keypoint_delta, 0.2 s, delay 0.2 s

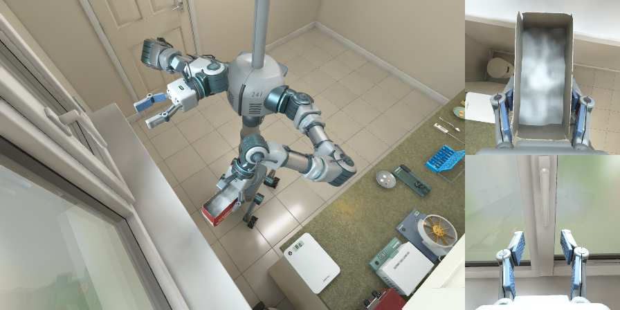R -230 457 393, -80 -1 -60, -60 -1 80, 55. L -35 738 265, -39 85 -37, -70 -1 72, 64. Base. Camera 2140, -2 86 51, 100 2 0

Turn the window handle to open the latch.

R461503478501499500501500500 L498499502503501495495500504 B500499500
